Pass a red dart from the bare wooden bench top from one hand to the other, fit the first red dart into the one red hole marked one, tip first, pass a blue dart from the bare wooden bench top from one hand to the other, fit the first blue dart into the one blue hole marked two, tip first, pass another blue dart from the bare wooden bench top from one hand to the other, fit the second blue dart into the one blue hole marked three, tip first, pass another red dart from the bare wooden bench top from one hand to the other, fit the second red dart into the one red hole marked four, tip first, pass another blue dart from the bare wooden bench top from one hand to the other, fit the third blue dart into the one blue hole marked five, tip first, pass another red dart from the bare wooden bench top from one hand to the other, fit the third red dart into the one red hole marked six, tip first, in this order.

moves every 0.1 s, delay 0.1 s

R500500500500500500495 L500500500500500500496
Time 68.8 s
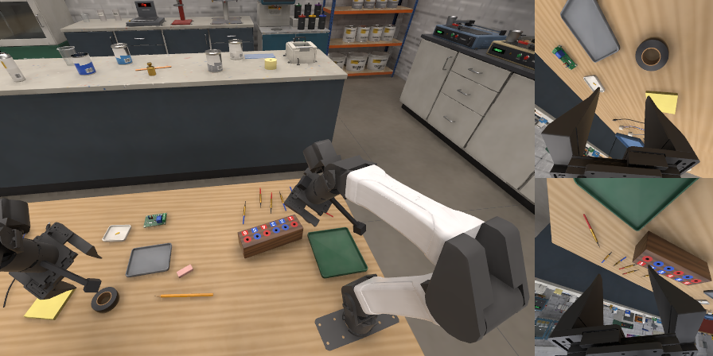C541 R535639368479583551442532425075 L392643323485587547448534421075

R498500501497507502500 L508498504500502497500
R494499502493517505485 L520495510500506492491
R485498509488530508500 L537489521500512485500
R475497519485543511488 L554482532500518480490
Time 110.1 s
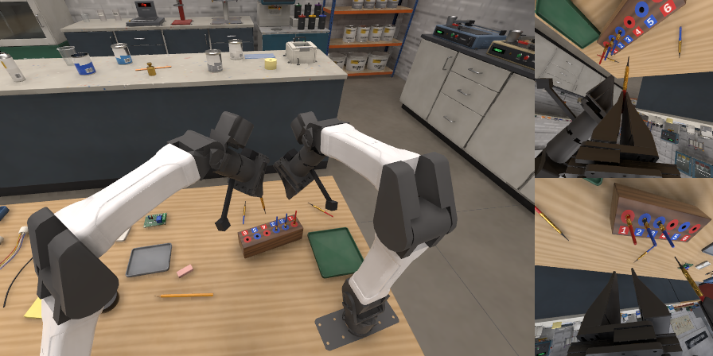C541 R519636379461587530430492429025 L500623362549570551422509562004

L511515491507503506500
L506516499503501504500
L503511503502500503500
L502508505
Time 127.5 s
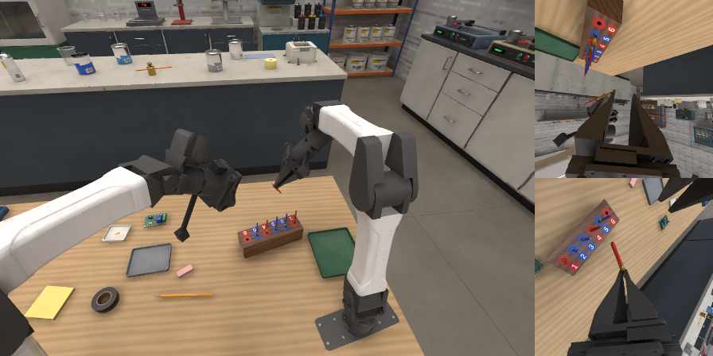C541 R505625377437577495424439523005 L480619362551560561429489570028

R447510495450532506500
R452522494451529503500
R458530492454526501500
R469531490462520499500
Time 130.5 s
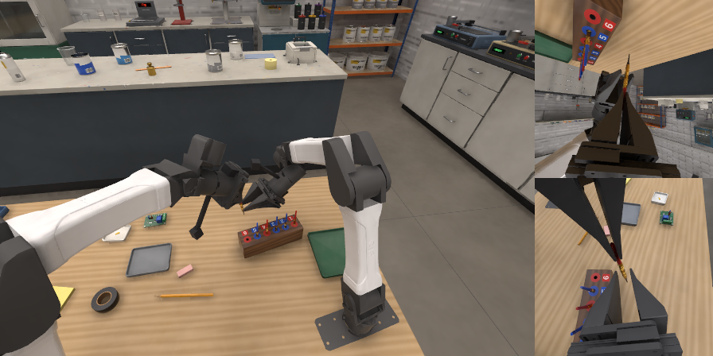C541 R482639368428561468451487586020 L486625367551560562429489570004

R512498501499499495500 L496501492496494500500
R517500509503503485500 L495501480491489499500
R518505521509508473503 L495499464486483499500
R511504536518516464505 L500498456484483499500
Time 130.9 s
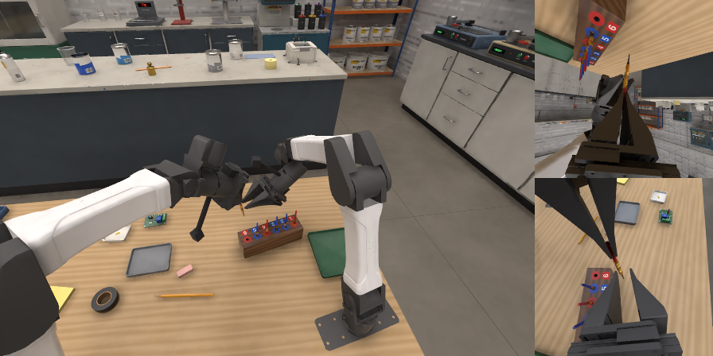C541 R485638371431567471452488587023 L486624364549561562426492566004

R499496549527523462500 L506500457487488499500
R489489549530524468500 L507506468490493501500
R484483538527520479500 L505513480492496502500
R486484527520514488500 L502516490494497503500
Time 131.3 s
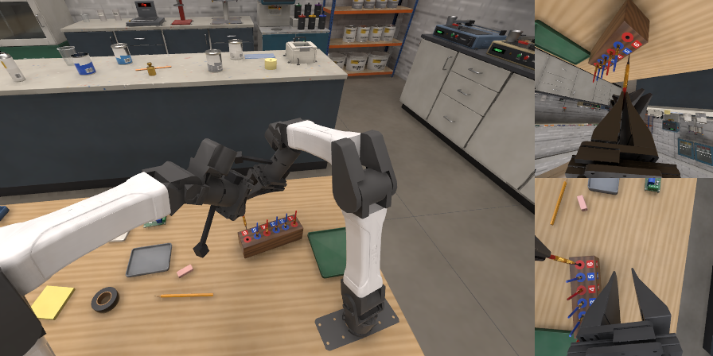C541 R482635379450586496459481589025 L489624354545567559421499561004

R492489517 L500516496
L499513499497498503500
hold
hold
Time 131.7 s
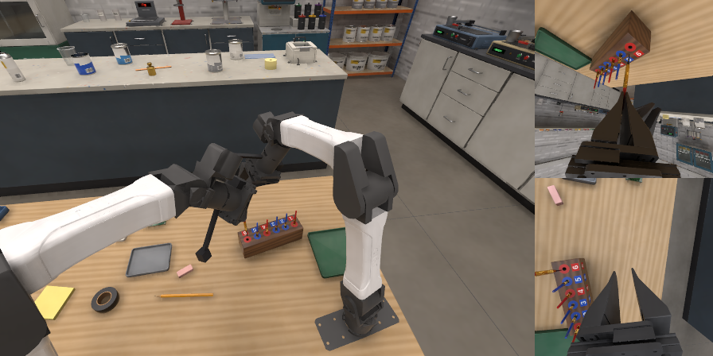C541 R479632384456589510465472589025 L490628352543570557420500560004

L498503499
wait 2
L500504500
L501507500499500501500
L502512501498500502500
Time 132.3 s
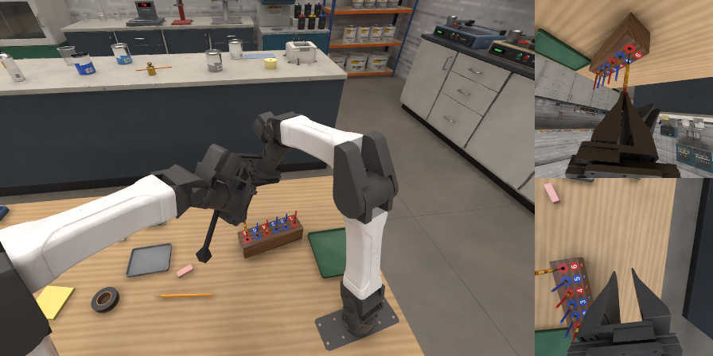C541 R480632384457590511465472589025 L490628352543570557420500560004

L502517502497500502500
L504521504497500502500
L506522506
L506524507498500501500
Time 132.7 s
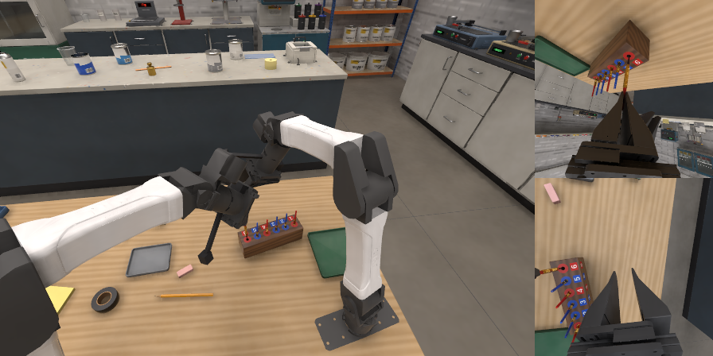C541 R480632384457589511465472589025 L491634353541573554420500560004

L505526507498500501500
L503525504498500502500
L501523501497500502500
L501515500
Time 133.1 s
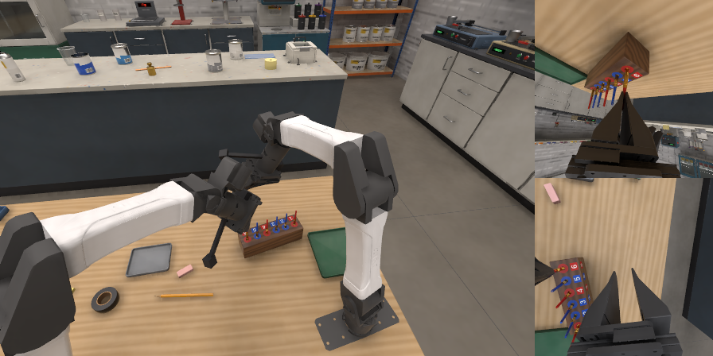C541 R480632384457589511465472589025 L491641354539576552420500560004

L500509500499500501500
hold
hold
R501495499499501499512 L500501500500500500511
R502492496497500498523 L499498500
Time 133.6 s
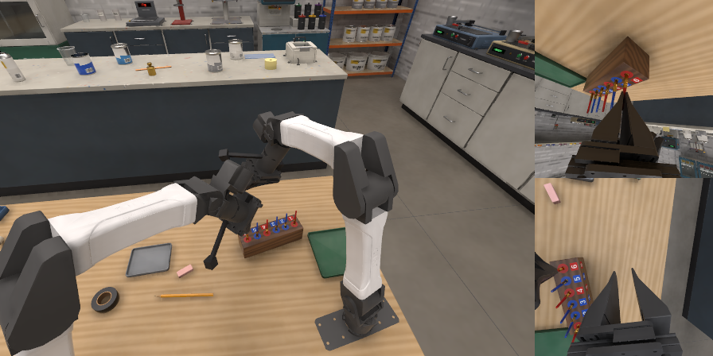C541 R480632384457589511465472589025 L491643354539576551420500561004

R502488496497500499500 L497496497499500500500
R502488497498500499500 L495493493498500501500
R501492497 L491486487497500503500
L486476481496500503508
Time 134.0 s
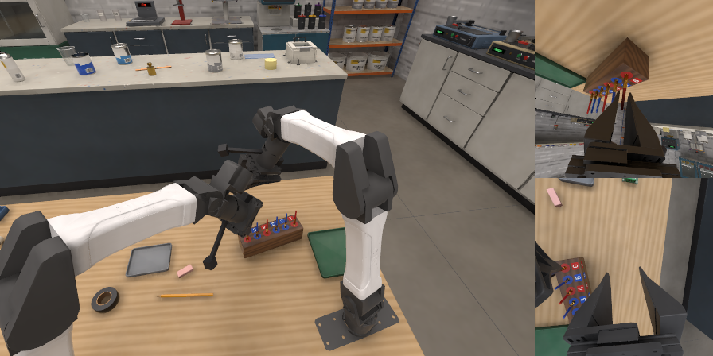C541 R479627384456589511465472589048 L491641353539577551420500561015

L478466475496501503500
L469458469496502503519
L459455461
L453456457497502503507
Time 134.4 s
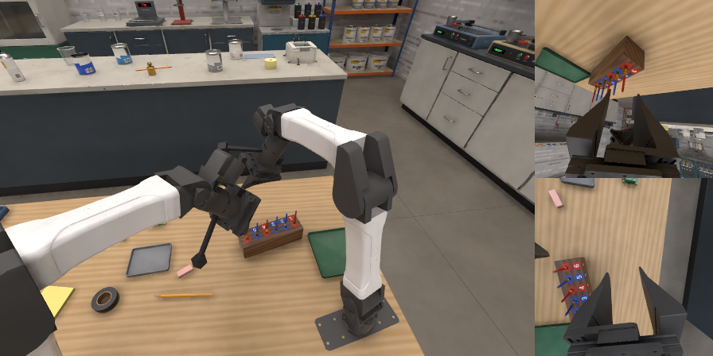C541 R479627384457589511465472589048 L484629347539577551420500561042

L457464459498501502500
L466474466499501501500
L478486477
L488494486
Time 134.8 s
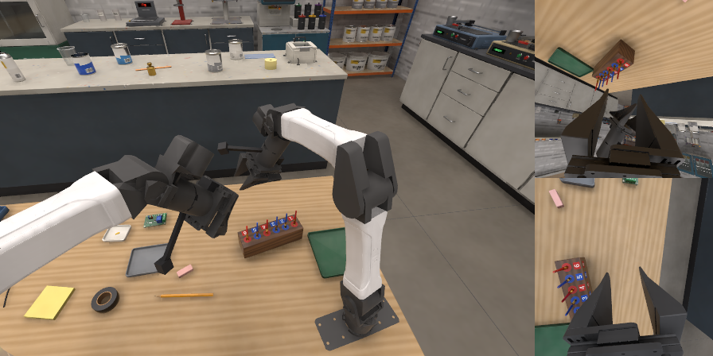C541 R479627384457590510465472589048 L474618338539576552420500560048

hold
hold
hold
hold
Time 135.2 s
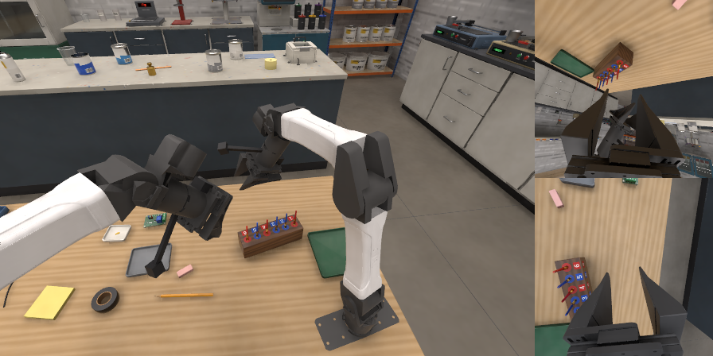C541 R479627384457590510465472589048 L472617337539576552420500560048

hold
hold
hold
hold
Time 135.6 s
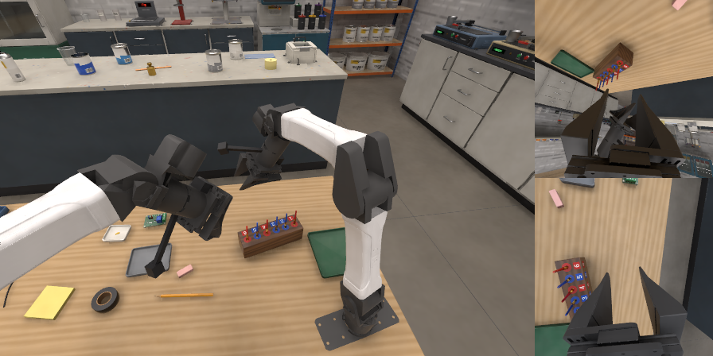C541 R479627384457590510465472589048 L472617336539577551420500560048

hold
hold
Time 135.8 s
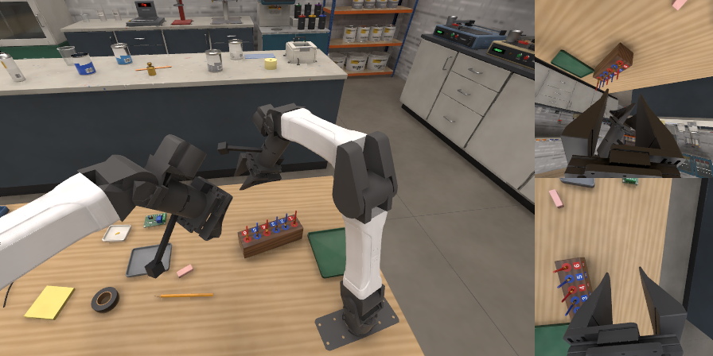C541 R479627384457590510465472589048 L472617336539577551420500560048

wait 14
R501501499
done
